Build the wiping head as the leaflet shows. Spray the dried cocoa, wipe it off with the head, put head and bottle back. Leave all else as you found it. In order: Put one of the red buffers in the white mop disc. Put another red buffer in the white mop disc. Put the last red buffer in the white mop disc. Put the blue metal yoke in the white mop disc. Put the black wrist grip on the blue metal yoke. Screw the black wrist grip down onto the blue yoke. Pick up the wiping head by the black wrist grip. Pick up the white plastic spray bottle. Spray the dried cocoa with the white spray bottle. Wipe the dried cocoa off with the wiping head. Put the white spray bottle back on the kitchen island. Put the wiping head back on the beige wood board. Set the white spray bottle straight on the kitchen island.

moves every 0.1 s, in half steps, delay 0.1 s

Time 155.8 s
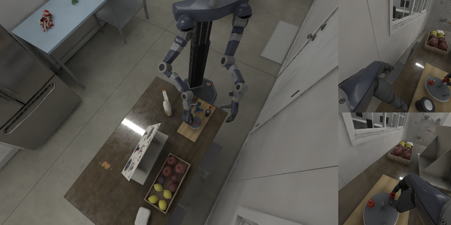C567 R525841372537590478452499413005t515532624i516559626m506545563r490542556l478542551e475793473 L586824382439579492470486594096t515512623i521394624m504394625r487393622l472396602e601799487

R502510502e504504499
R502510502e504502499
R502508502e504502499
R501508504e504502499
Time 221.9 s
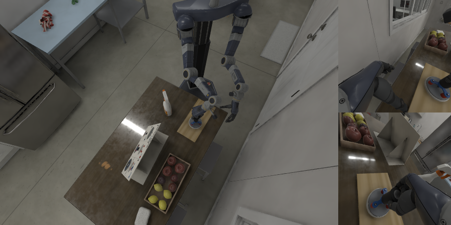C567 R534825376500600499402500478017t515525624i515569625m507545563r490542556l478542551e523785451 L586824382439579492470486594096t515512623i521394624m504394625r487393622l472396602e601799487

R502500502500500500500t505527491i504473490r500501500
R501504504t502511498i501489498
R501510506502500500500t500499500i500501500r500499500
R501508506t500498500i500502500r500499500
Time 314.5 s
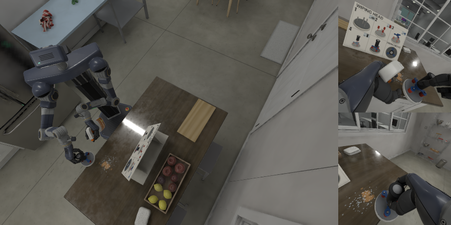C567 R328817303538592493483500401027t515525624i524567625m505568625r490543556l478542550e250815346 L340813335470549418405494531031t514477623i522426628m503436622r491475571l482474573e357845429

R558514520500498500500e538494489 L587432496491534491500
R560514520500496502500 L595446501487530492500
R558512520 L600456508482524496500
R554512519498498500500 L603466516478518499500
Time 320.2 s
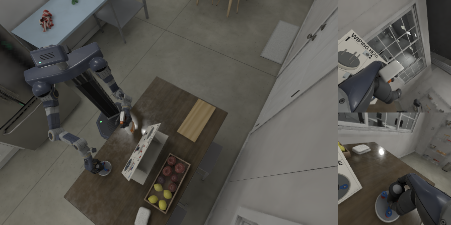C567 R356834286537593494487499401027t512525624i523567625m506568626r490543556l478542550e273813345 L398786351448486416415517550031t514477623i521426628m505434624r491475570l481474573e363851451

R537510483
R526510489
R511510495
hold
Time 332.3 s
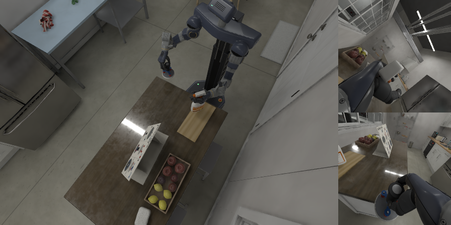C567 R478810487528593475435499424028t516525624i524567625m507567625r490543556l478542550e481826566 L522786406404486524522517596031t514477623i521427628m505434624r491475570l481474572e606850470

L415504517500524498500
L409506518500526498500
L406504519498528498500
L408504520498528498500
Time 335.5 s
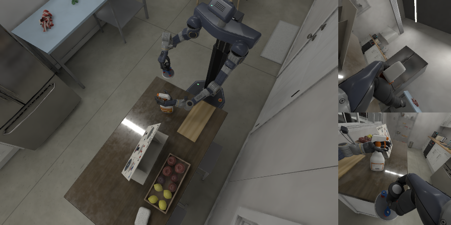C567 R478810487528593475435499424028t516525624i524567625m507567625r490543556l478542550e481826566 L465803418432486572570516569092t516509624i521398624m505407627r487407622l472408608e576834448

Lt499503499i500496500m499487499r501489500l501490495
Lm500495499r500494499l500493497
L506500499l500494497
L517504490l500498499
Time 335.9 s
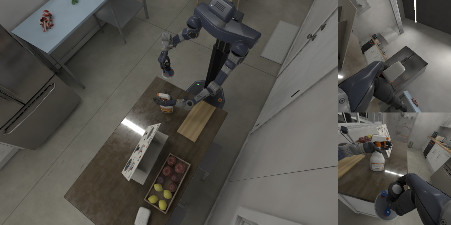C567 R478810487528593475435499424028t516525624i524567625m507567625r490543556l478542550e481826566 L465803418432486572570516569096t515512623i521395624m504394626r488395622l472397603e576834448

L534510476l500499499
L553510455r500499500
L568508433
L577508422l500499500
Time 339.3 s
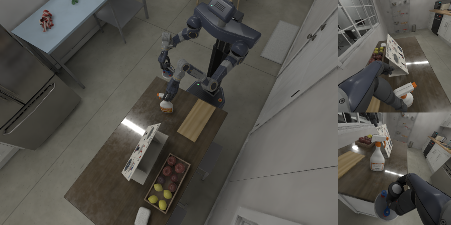C567 R478810487528593475435499424028t517524624i524567625m507567625r490543556l478542550e481826566 L478776407458590510522500598085t515512623i518398625m504427619r487419621l473408607e558788428

Lm502518468r502527454l505541454
Lr501505475l502514462
Lm500502493l500500484
Ll501500497
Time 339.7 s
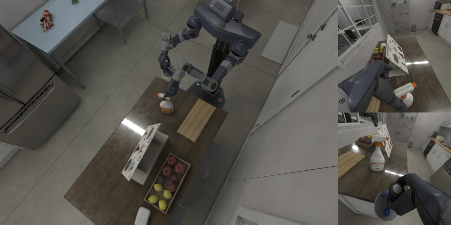C567 R478810487528593475435499424027t517525624i523567625m504567625r490543556l478542550e481826566 L478776407458590510522500598072t515512623i515394624m506456579r490461570l478462564e558788428

Lm500500496r500500498l501500498
L502508502t500487502i499508502r500499497l500499497
L495522505500498500500t500484502i499512502r500499497l500499497
L493534507498496498500t500486501i500511501e501518504
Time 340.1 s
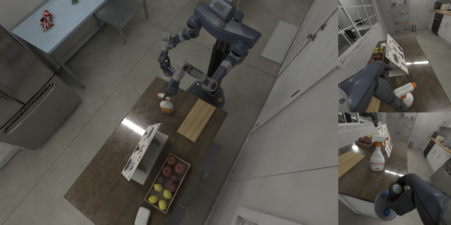C567 R478810487528593475435499424027t517525624i523567625m504567625r490543556l478542550e481826566 L477778407458590510522500598063t515505625i515399625m506456574r490460567l479461561e558790429

L495542507498496498500t500491500i500512500e504522503
L497542504500496500500t500492500i500511500e508526501
L500542502t500490500i500511500
L504536501t500499500i500501500
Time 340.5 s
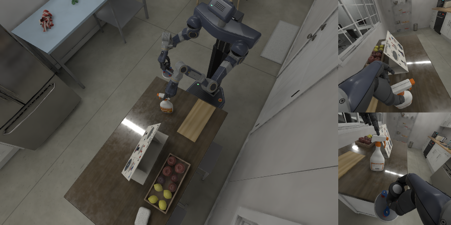C567 R478810487528593475435499424027t517525624i523567625m504567625r490543556l478542550e481826566 L475787408459591508519500598041t515492625i515415626m506456574r490460566l479461560e560795429

Rt502541482m501482492 L504528501t501493499i501507499m500500499r500500499l500500499
L504518501t500500499i500503500m500501500r500500499l501500500
Lt500498500i500505500m500500501r500500501
Lt500498500i500503500m500500501r500500501
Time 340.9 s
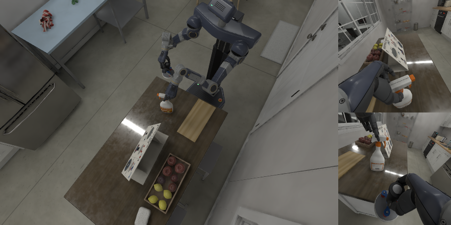C567 R478810487528593475435499424027t516525624i524567625m505567625r490543556l478542550e481826566 L475793408459591508519500598033t515487624i515421625m506457574r490460566l479461559e561799430

Lt501484498i502516498m500500498r500500498l500500498
Lt500498500i500501500m500500499r500500499l499500500
Lt500501500m500500501
Lm500500501r500500501l500500501
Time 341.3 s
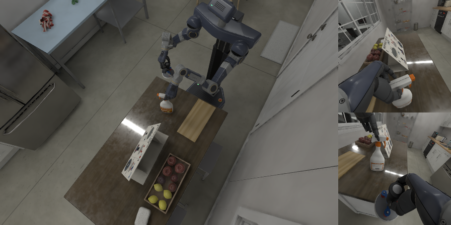C567 R478810487528593475435499424027t516525624i524567625m505567625r490543556l478542550e481826566 L475793408459591508519500598022t515479624i516428625m506457573r490460565l478461559e561799430

L504498499
hold
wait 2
Lt500495500i500505500
hold
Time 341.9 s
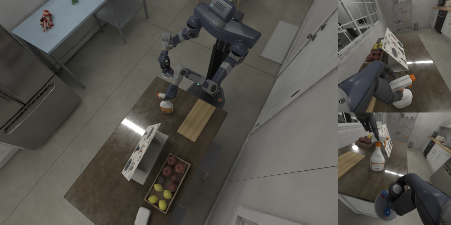C567 R478810487528593475435499424027t516525624i524567625m505567625r490543556l478542550e481826566 L475793408459591508519500598028t515483624i515423625m506457574r490460566l479461559e561799429

Lt500495500i500505500
Lt500496500i500505500
Lt500496500i500505500
Li500505500
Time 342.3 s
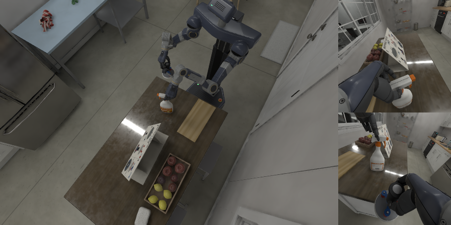C567 R478810487528593475435499424027t516525624i524567625m505567625r490543556l478542550e481826566 L475793408459591508519500598019t515477624i515430625m506457574r490460566l479461559e561799429

Lt500496500i500505500
L504498501t500501500i500505500
Li500505500
Li500505500
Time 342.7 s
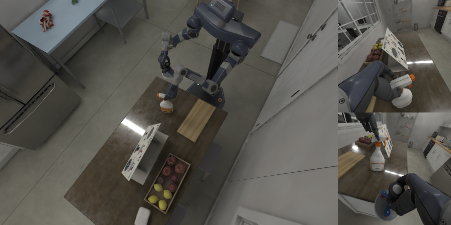C567 R478810487528593475435499424027t516525624i524567625m505567625r490543556l478542550e481826566 L475793408459591508519500598015t515476624i515436626m506457574r490460566l479461559e561799429

Li500505500
Li501506500
Lt500498500i500502500
Lt501486497i502513495m500500499r500500499l500500499
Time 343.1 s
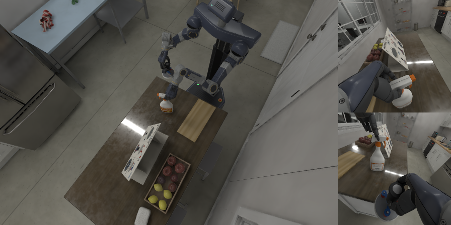C567 R478810487528593475435499424027t516525624i524567625m505567625r490543556l478542550e481826566 L475793408459591508519500598014t515478624i516441626m506457574r490460566l479461559e561799429

Lt502473492i504523489m500500497r500500497l500500497
Lt503466487i506531483l501500497
Lm500500497r500500497
Lt503467487i505531483m500500497r500500497l501499498
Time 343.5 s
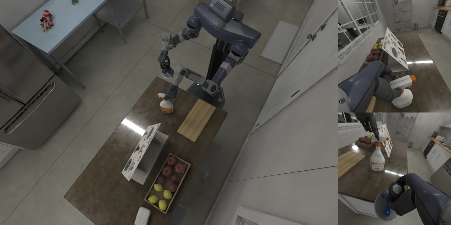C567 R478810487528593475435499424027t516525624i524567625m505567625r490543556l478542550e481826566 L475793408459591508519500598010t515474624i517442625m506457571r490460563l479461557e561799430

Lm500500497l501499498
Lm500500497r500500497l500500498
Li506531484m500500497r500500497l500500498
hold
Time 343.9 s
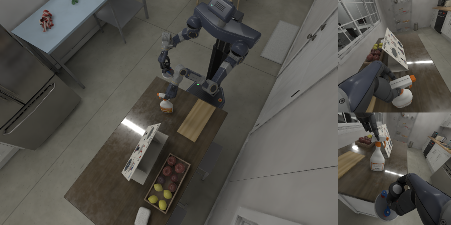C567 R478810487528593475435499424027t516525624i524567625m505567625r490543556l478542550e481826566 L475793408459591508519500598010t515474624i516442625m506456567r490460559l479460554e561799429

Lm500500497r500499498l500499498
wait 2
Lt504468488i506532483m500499498r499499499l500499499
L504490501500504500500
L504480501500512500500
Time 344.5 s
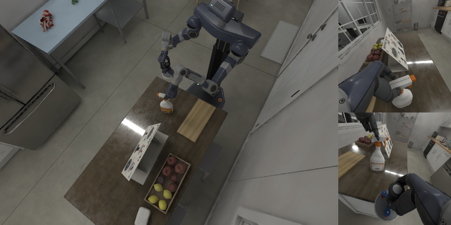C567 R478810487528593475435499424027t516525624i524567625m505567625r490543556l478542550e481826566 L475793408459591509520500598010t515474624i516442625m507455563r490459557l478458552e561798429

L506476499500522502500t505467487r500499499l500500499
L508478499500536502500
L508482497500546502500
L509486495500548502500
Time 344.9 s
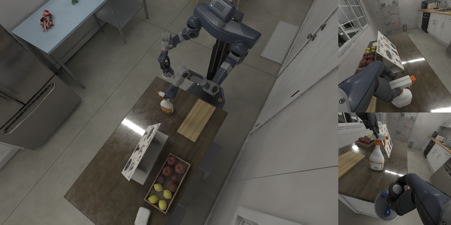C567 R478810487528593475435499424027t516525624i524567625m505567625r490543556l478542550e481826566 L476790408463591518544500590010t514474624i516442625m507455563r490458556l478458551e564798427

L507492495500550500500
L507492495500550500500
L506492497500550502500
L506492497500550502500
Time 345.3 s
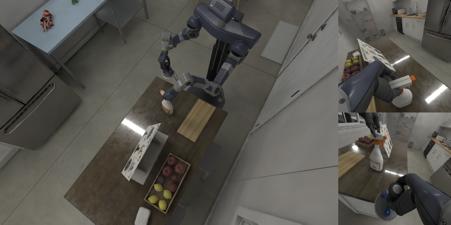C567 R478810486528593475435499424027t516525624i524567625m505567625r490543556l478542550e481826566 L476790407473591531575500566010t514474624i516442625m507455563r490458556l478458551e566797424

L506492497500546500500
L506492499500540500500
Rt502541482m500481491 L504496501502534502500
L504502501502528502500
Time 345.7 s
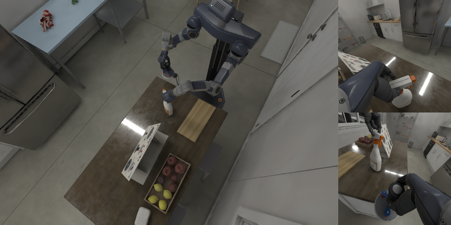C567 R478810487528593475435499424027t515525624i524567625m505567625r490543556l478542550e481826566 L477790407483591539592500540010t514474624i516442625m507455563r490458556l478458551e565792423

L506508501500520500500t507467487r500499500
L506514501
L506510501
Rt507540483m500479491 L506502501500500500500
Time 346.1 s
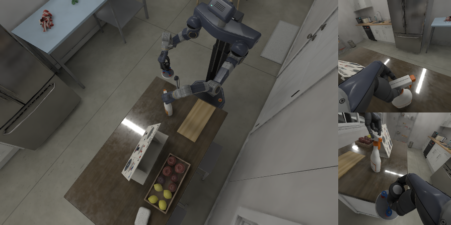C567 R478810487528593475435499424027t512525624i524567625m506568625r490543556l478542550e481826566 L477793406487591540595500531010t516474624i516442625m507455563r490457556l478458551e565792423

hold
hold
hold
hold
hold
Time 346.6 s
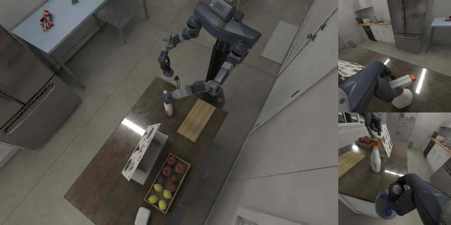C567 R478810487528593475435499424028t513525624i524567625m507568625r490543556l478542550e481826566 L477793406487591540595500531010t516474624i516442625m507455563r490457556l478458551e565792423

L504494501
Rt508540483i497479492
hold
hold
hold
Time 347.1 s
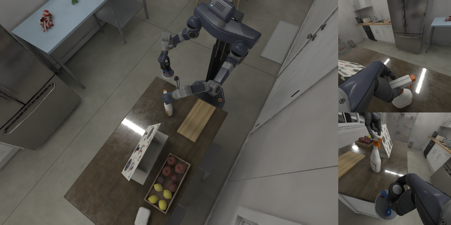C567 R478810486528593475435499424028t515525624i524567625m507568625r490543556l478542550e481826566 L477793406487591540595500531010t516474624i516442625m507455563r490457556l478458551e565791423

hold
L504494501
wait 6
Rt507541482m498479491
L504498503t504476492i504523490
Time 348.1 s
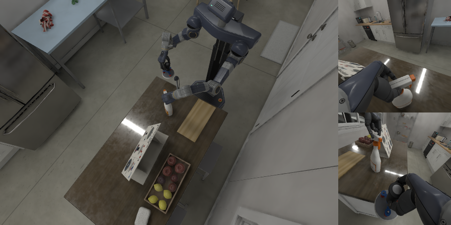C567 R478810487528593475435499424028t515525624i524567625m507568625r490543556l478542550e481826566 L477793406487591540595500531010t516474624i516442625m507455563r490457556l478458551e565791423

L506502503t501493499i501507498
L506504503t500501500i500499500
Lt500502500i500498500
Lt500503500i499497500
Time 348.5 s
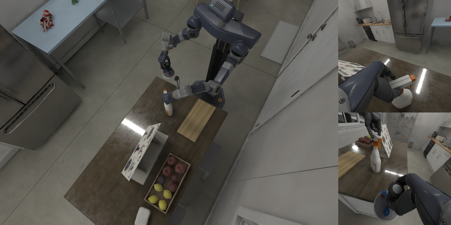C567 R478810487528593475435499424027t518524624i524567625m506566625r490543556l478542550e481826566 L478793406487591540595500531013t516476624i516440626m507455563r490457556l478458551e565792423

Lt500504500i499496500m500500501
L504502501t500510500i500484499m500499504r500502504l500501501
Lt500517500i500478500m500501504r500501504l501502505
Rt502541482m500482492 Lt500518500i500477500m500501507r500502507
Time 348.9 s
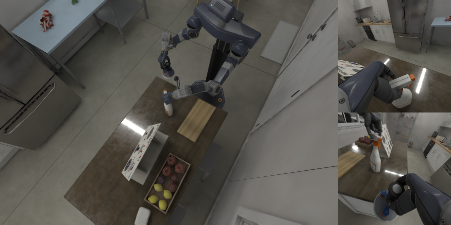C567 R478810487528593475435499424027t518524624i524567625m506566625r490543556l478542550e481826566 L477794407487591540595500531026t515483624i515429625m507455565r490458558l478459551e565792423

Lt500510500m500501507l501502504
Lr500501505l500501504
Lm500500503r500500502l500500504
Lr500500502
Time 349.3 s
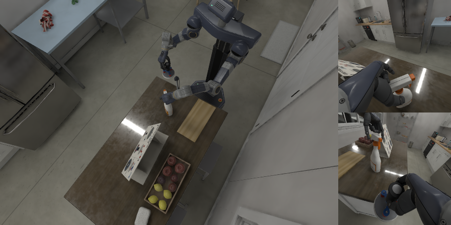C567 R478810487528593475435499424027t518524624i524567625m507567625r490543556l478542550e481826566 L478794406487591540595500531047t515496624i515411626m507456573r490460565l479462558e565792423

hold
hold
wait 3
L504490503
L508462501498500500500
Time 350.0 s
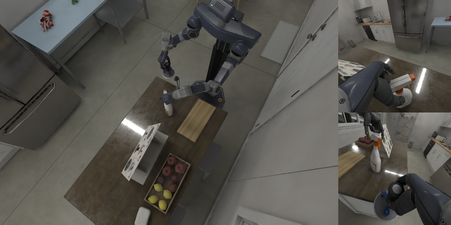C567 R478810487528593475435499424027t518524624i524567625m507567625r490543556l478542550e481826566 L478793406487591540595500531047t515496624i515411626m507456574r490460566l478461560e565792423

R507498495 L518436498494498501500
R520500468 L549428495483496504500
R535502438 L580438491473492504500
R546504413 L603464486467490506500
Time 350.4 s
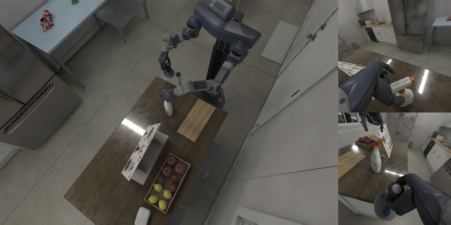C567 R480811482528593475435499424027t517524624i524567625m507567625r490543556l478542550e479825561 L484781406485594531594504533047t515496624i515411626m507456574r490460566l478461560e568789420

R554504398 L615488485463488505500
R557506395502500500500t502541482e477472416 L618508492459484504500
R555506396e483470415 L617522500459484506500
R552506398e494474412 L612540507463484507500
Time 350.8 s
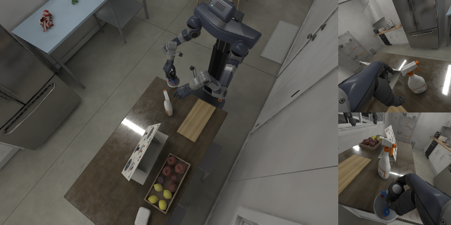C567 R492813459528593477435500424027t517524624i524567625m507567625r490543556l478542550e475819542 L509779402478598500589520540047t515496624i515411626m507456574r490460566l478461560e584803416

R552506398e502474409 L603556512467482508500
R553506396e510472411 L595570517473480508500
R553506396e518472412 L588580520481480509500
R552506398e526470413 L582582523490480513500
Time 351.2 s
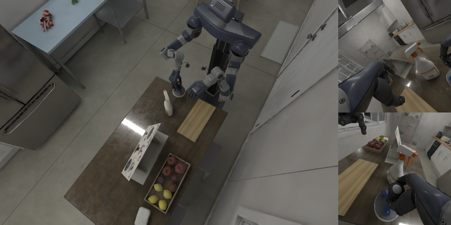C567 R504815436528593477435500424028t516524624i524567625m507567625r490543556l478542550e477813522 L530792404473593474581536546047t515496624i515411626m507456574r490460566l478461560e601826425

R552506398e532470416 L583580526502480514500
R552506398500500500500e539468419 L592566523516480516500
R550506398e547466420 L601546516528480518500
R550504398e553464424 L608516505536484519500
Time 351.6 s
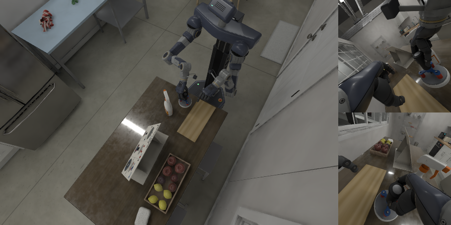C567 R516817413528593478436501423028t516525624i524567625m507567625r490543556l478542550e486806503 L550808408466590474568543560047t515496624i515411626m507456574r490460566l478461560e614845450

R550506398e558462427 L612492493540488518500
R548506398e568458431 L605472486540490516500e541474449
R548506402e576456434 L593458484537492513500e561460436
R542510413 L581454487529496512500e572456445
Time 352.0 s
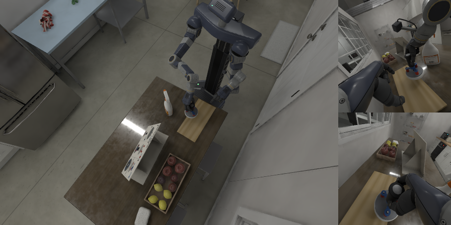C567 R527819390528593478436501424028t515525624i524567625m507567625r490543556l478542550e501797488 L572805407455589496555532577047t515496624i515411626m507456574r490460566l478461560e624841445

R534520432 L568460491523498509500e572458461
R519534462500502502500 L551468493519498507500e562464476
R504544486t505541482m498480491 L535474495514498504500e546472486
R496540499498500500500 L516486500e523486493
